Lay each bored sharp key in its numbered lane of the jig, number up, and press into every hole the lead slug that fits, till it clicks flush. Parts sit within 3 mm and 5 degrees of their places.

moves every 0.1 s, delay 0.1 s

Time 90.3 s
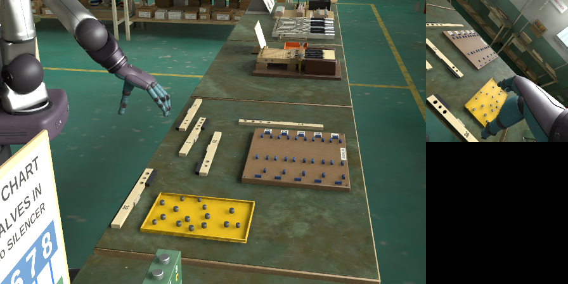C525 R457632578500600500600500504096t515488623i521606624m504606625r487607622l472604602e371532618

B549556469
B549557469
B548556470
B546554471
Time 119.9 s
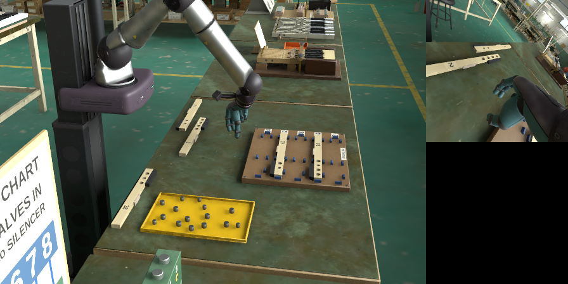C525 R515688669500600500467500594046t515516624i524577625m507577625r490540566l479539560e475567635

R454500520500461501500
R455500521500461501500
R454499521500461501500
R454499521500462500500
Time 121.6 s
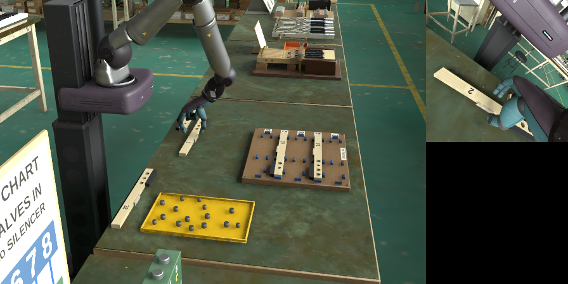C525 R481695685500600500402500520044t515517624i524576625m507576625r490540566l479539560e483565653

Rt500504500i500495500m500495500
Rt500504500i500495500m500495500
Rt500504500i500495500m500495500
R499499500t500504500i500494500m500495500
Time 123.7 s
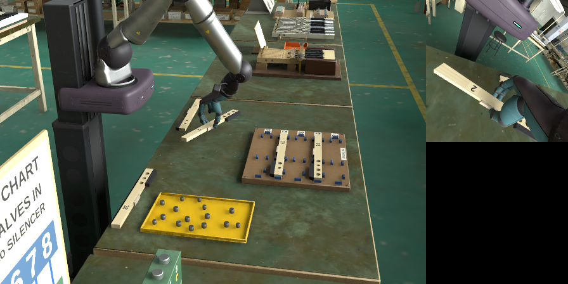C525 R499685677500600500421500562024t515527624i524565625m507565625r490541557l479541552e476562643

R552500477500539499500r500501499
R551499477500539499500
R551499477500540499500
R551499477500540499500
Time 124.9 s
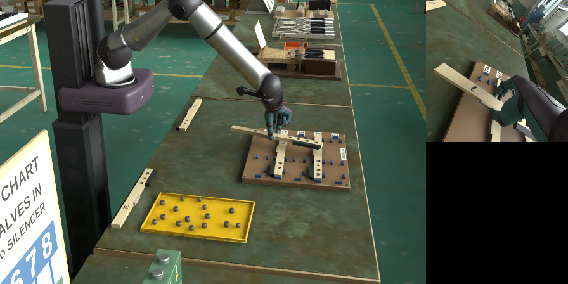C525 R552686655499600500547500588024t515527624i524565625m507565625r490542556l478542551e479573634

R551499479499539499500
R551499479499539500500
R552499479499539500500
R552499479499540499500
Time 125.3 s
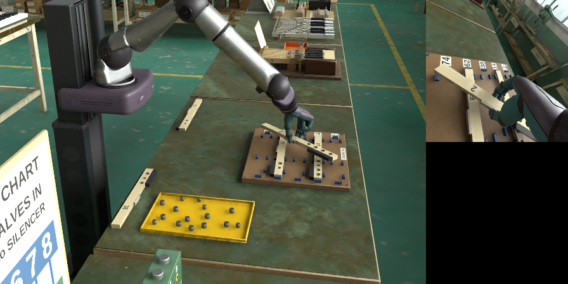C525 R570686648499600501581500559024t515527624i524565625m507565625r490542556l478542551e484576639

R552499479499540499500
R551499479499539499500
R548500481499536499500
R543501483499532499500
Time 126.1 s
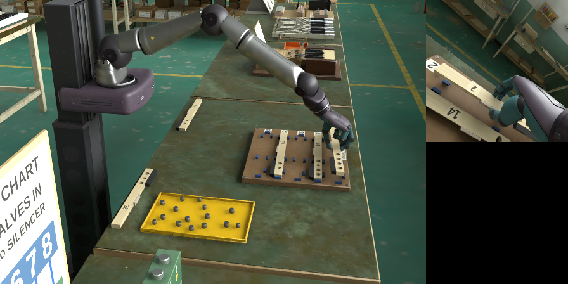C525 R600688636500600501599501485024t515527624i524565625m507565625r490542556l478542551e500592664

hold
hold
hold
R498501499499499499500
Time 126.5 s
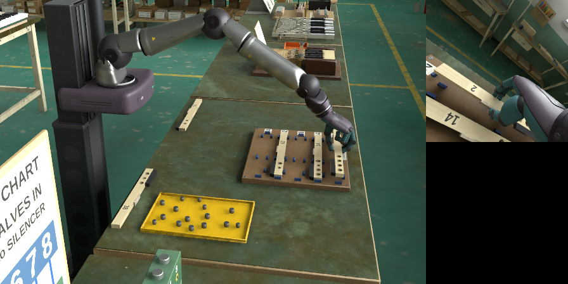C525 R601689635500600500598501482024t515527624i524565625m507565625r490542556l478542551e501595666

R497504499t503522493m499489496r500501499
R497507499
R497509500
R498510500
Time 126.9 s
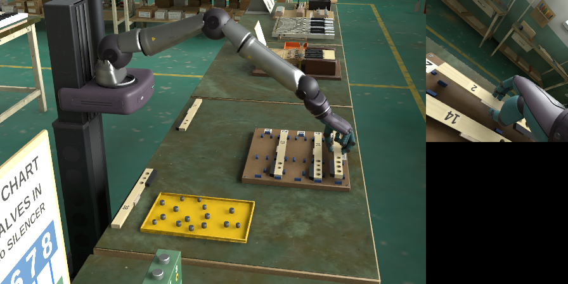C525 R600690635500600500599500483024t516527624i524565625m506565625r490543556l478542551e501595666

R499510500
R499508499
R499507500
hold
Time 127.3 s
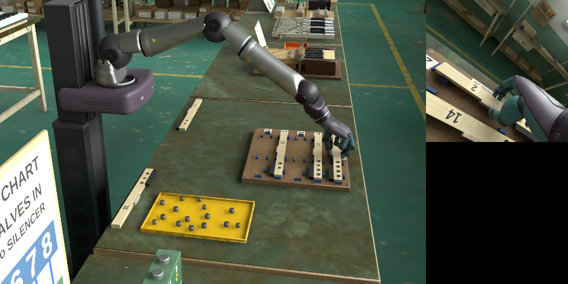C525 R600694635500600500599500483024t516527624i524565625m506565625r490543556l478542551e501597665

R499501500
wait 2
Rt501511497i499494498m500495498
R499499500t500501500i500500501m500499500
R499498500t500498500i500502500m500502500
R498496500t500496500i500504500m500504500
R497489501t500491500i500511500m500511500r500499502l500499502
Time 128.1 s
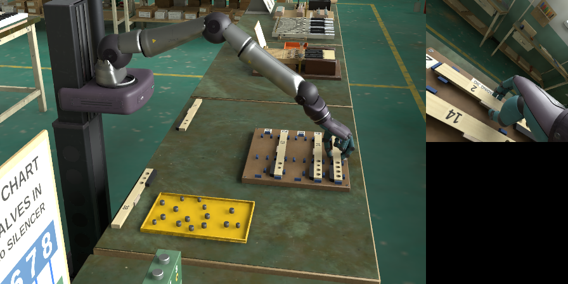C525 R600695635500600500599500483027t515525624i524566626m506566625r490543556l478542551e501597665

R493482505i500510500r500497503l500499504
R480481516t500495500i500506500r500498506l500499503
R466486528m500502500r500499504l501499505
R455492538
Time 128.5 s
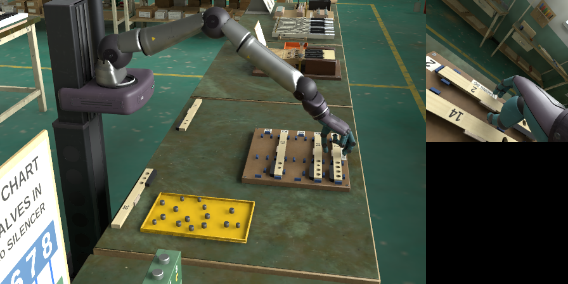C525 R598690637500600500599499483045t515517624i524577626m506577625r490540559l478540554e500592666

R449496543r500500502l501499504
R447498546r500500502l500500502
R446499546r500500502
R446499546r500500502l500500501
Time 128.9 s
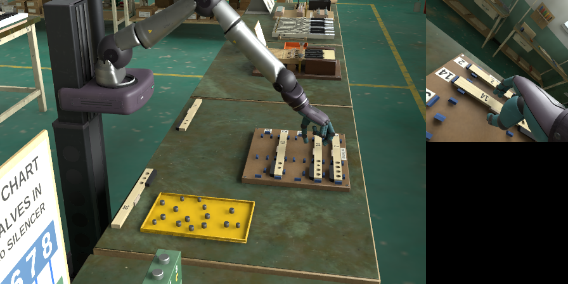C525 R583688650501600499599499483046t515516624i524577626m506577625r490540563l479539559e493576670

R446500546r500500502
R446500545r500500502
R446500545e482477509
R447500545e482479510
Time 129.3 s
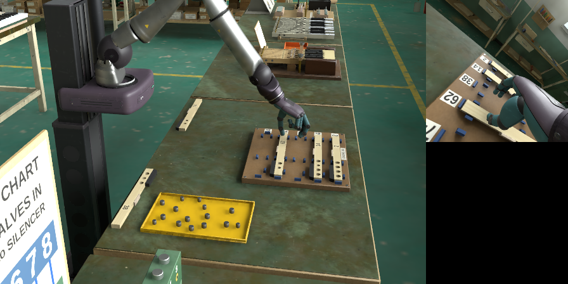C525 R563688668501600499599499483046t515516624i524577626m506577625r490540566l478539560e484563674

R447499545e483482512
R447500545e484484516
R446499546e485485519
R446500546
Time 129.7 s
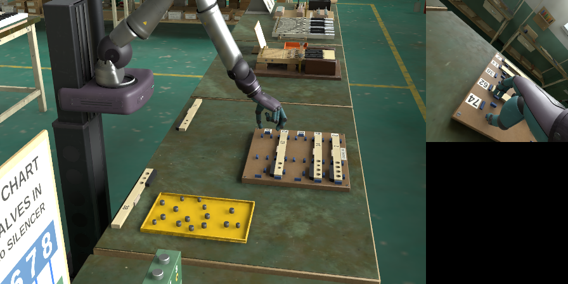C525 R545688683501600499599499483046t515516624i524577626m506577625r490540566l478539560e478557678

R446499546
R447500545
R447500545
R447500545
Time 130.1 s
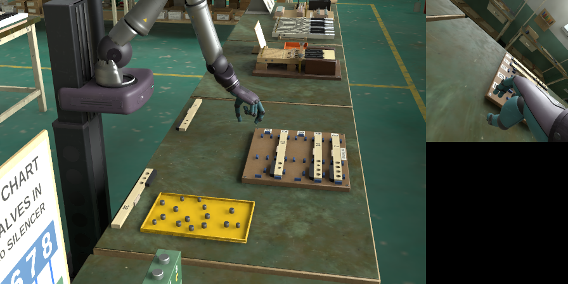C525 R529688697501600499599499483046t515516624i524577626m506577625r490540566l478539560e475554684

R446499545
R446499545
R446500545
R447500545
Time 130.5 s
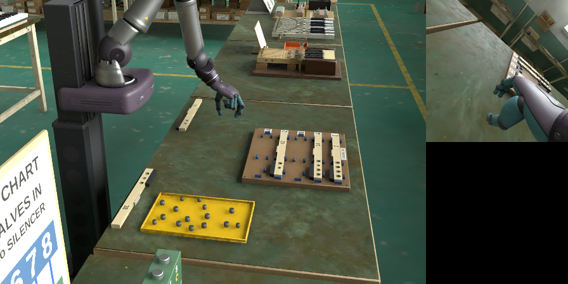C525 R511688712501600500599499483046t515516624i524577626m506577625r490540566l478539560e470552694

R447500545
R447499545
R447500545
R450504542
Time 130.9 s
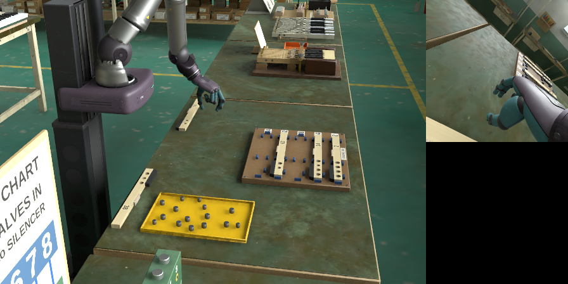C525 R493688728501600500599499483046t515516624i524577626m506577625r490540566l478539560e465552705

R456510537
R469516525
R483519513
R494514503
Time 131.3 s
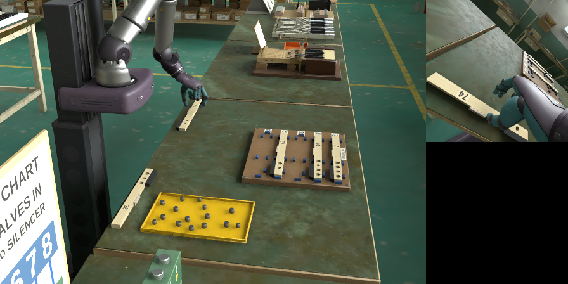C525 R478691741501600499599499483046t515516624i524577626m506577625r490540566l478539560e462556716

R499507500
hold
hold
hold
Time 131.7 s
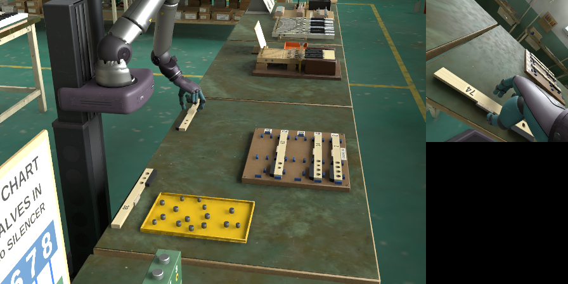C525 R477695742500600499599500483046t515516624i524577626m506577625r490540566l478539560e463560720

R499508499t500505500i500495500m500495500
R499515500501501500500
R498515500t500505500i500495500m500495500
R499508500t500504500i500494500m500495500
Rt500504500i500494500m500495500
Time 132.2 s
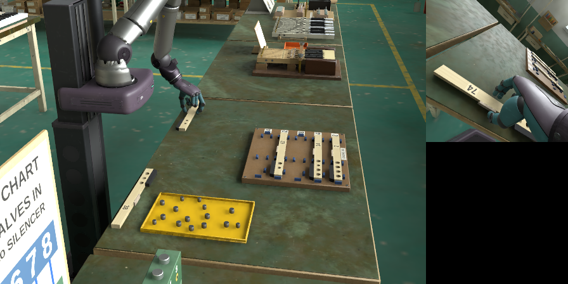C525 R477698742500600500598500482036t515521624i524572626m506572625r490540566l478539560e465563722

Rt500504500i500494500m500495500
Rt500504500i500494500m500495500
Rt499501500i500499500m500495500
Ri500498500m500499500
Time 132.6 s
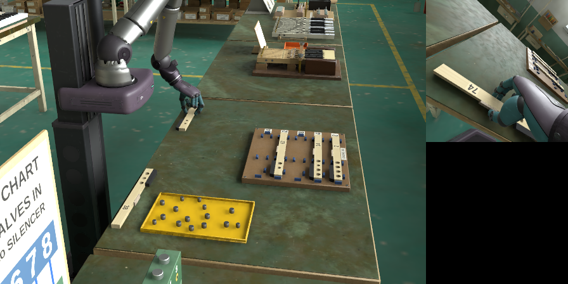C525 R477699742500600500598500482027t515524625i524565626m506566625r490540566l478539560e465564723

Rt500510498i499495499m500497499r500500499l500500499
Rt502519495i499490497m499494497r500500497l501500497
Rt503525493i498488496m499490496
Rr500500497
R499498499i498487496m500489496r500500497l501500498
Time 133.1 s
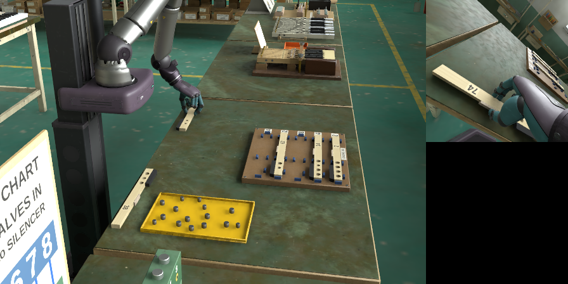C525 R477699742500600500598500482024t515526624i524564626m506565625r490540564l479539557e465564723

R499489499l500500498
R500479498r500500497l500500498
R506466490r500500497l500500498
R514461478
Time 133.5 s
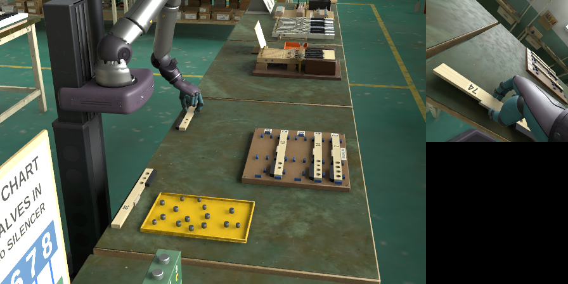C525 R477696742500600500598500482024t515526624i523564626m507564625r490540561l479539555e464561721

R524469462r500501498l500501498
R532482449
R537494442
R538498439r499501499l500501498
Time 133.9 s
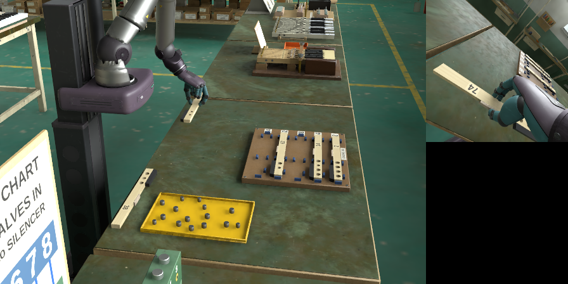C525 R484686732500600500598500482024t515526624i523564626m507564625r491541558l479540553e461551707

R538499439
R538499438
R538499439r500501499l500501500
R538499439
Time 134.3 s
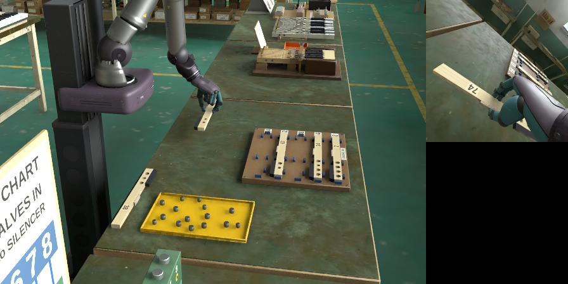C525 R497686712500600500598500482024t515526624i523564626m507564625r490541557l478541551e464548695

R538499439
R538499439
R538500439
R538499439e507506455
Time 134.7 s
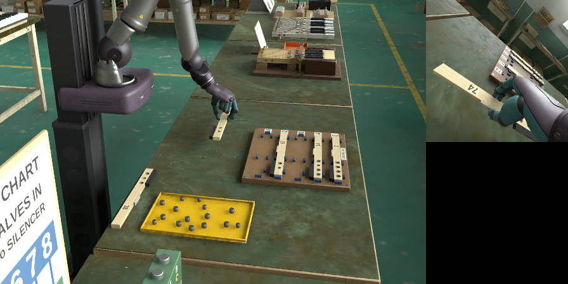C525 R511686692500600500598500482024t515526624i523564626m507564625r490542556l478542551e468548681

R538499439e506507454
R538499438e505508455
R538499439e504510457
R538499439e504512458
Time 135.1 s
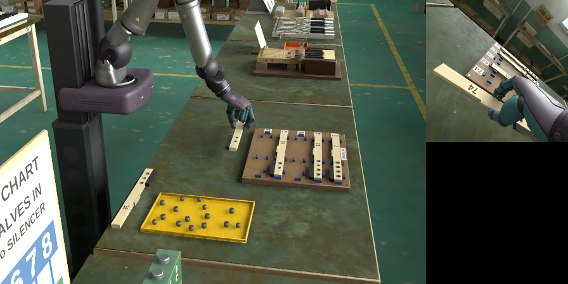C525 R524686671500600501598500482024t515526624i523564626m507564625r490542556l478542551e470550666

R536500442e504514460
R533501447e504515464
R524506461e506516471
R515510475e508515479
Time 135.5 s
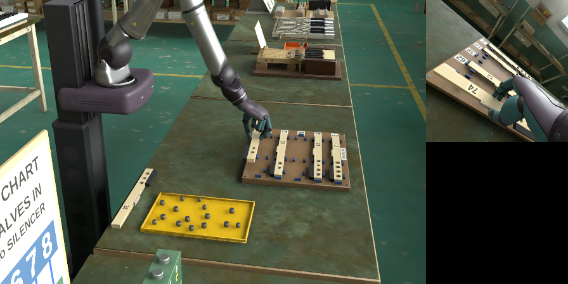C525 R537686652500600500598500482024t515526624i523564626m507564625r490542556l478542551e472554653

R507509488e507511488
Re504506495
hold
hold
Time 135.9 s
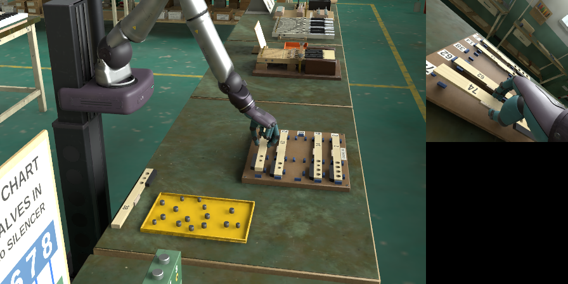C525 R541689645500600501598500482024t515526624i523564626m507564625r490542556l478542551e474558647

hold
R499501500
R499503500499500500500
R499507500
R499509501
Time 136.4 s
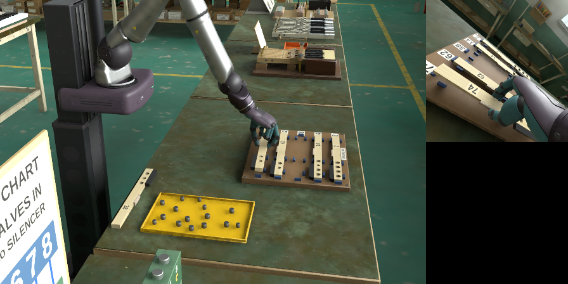C525 R541689645500600500598500482024t515526624i523564626m507564625r490542556l478542551e474559647

R499510500
R499510500
R499508500
R499506500
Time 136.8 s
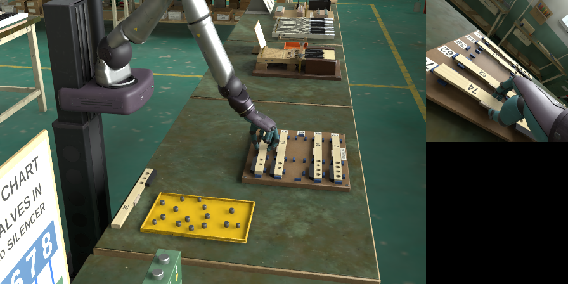C525 R541693646500600500598500482024t515526624i523564626m507564625r490542556l478542551e476561647

R499503500
hold
hold
Rt501518495i499491497m499492497r500501499
R499499500t500506499i500497499m500497499r500501500
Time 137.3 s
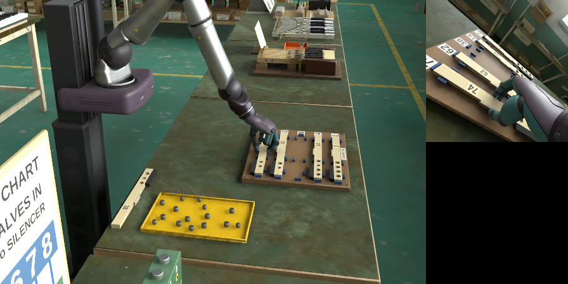C525 R541694646500600500598500482025t515525625i524565626m506565625r490543556l478542551e477562646

Rt500499500i500501500m500501500r500499500
R499497499t500497500i500503500m500503500r500499500
R497489498500501500500t500495500i500505500m500505500
R493481495500504500500t500489500i500513500m500512500r500499504l501498502
R479480487500513500500t500493500i500510500m500510500l500499503
R464486477500522500500t500497500m500506500r500499507l500499504
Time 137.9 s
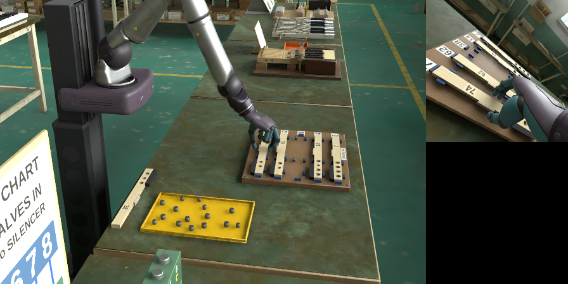C525 R540691645500600500598500480042t515517625i524574626m506574626r490541558l478541552e476560647

R450493468500531500500l500499503
R443497462500536500500r500500504l501498504
R440499461500538500500t500501500r500500502e494490515
R439500460500539500500r500500502l501499503
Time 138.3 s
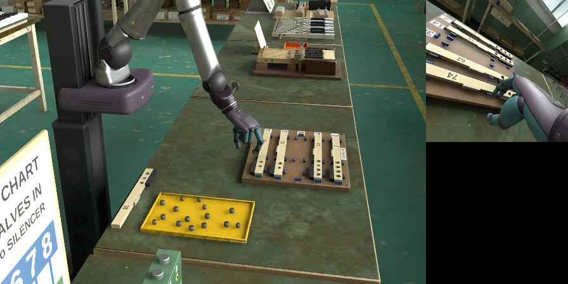C525 R524688634500600500585500448046t515516625i524577626m506577625r490540564l479539557e472554654

R441500461500539500500
R443500463500540501500i500499500
R446500465500540501500
R449500467500540501500
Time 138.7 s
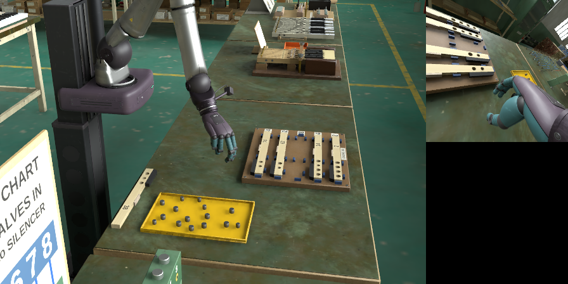C525 R505688621500600501553500415046t515517625i524577626m506577625r490540566l479538559e470552657

R452500469499539500500
R454500470499539501500e511506514
R456500472500539501500
R458500472500539501500
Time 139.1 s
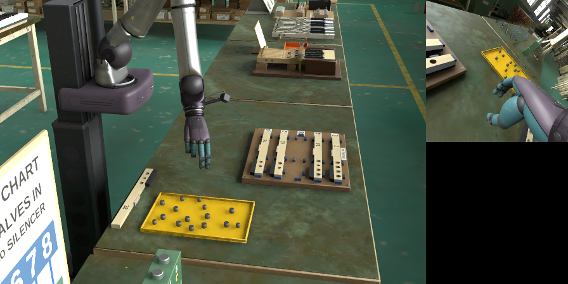C525 R489688611500600500510500401045t515517625i524577626m506577625r490540566l479538559e473553662

R460500474500539500500
R461500475500539500500
R462500476500540500500
R463500477500540500500
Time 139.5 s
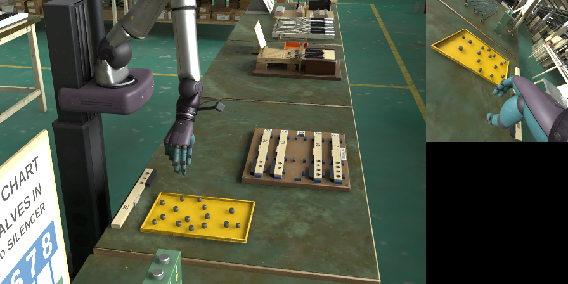C525 R476688602500600500465500406045t515517625i524577626m506577625r490540566l479538559e474554659

R464500478500539500500
R465500478500539500500
R465500478501539500500
R466500478501539500500
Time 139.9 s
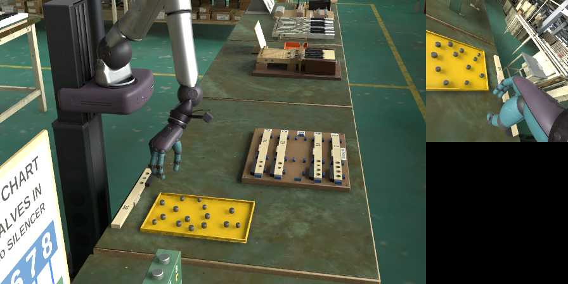C525 R465688594500600500427500431045t515517625i524577626m506577625r490540566l479538559e470555647

R465500478500539500500
R466500478500539500500
R465500478500539500500e479510462
R466500479500538500500e469510456
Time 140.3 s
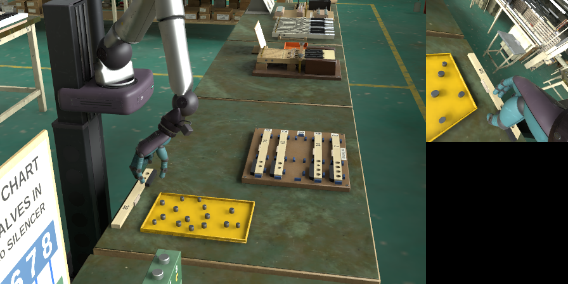C525 R453688586500600500404500471045t515517625i524577626m506577625r490540566l479538559e465557635

R468504480500536500500e463512454
R472508482500531500500e463515456
R481515488500522500500e472518464
R489518494
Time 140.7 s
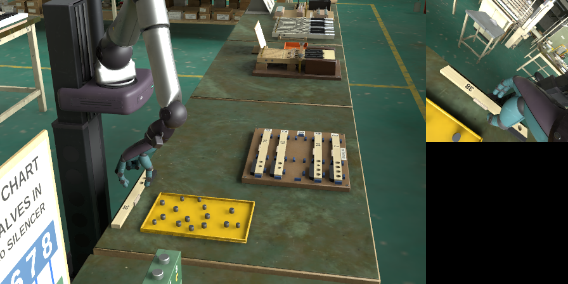C525 R443690579500600500401500511045t515517625i524576626m506577625r490540566l479538559e454561621

R496515499500504500500
hold
hold
hold
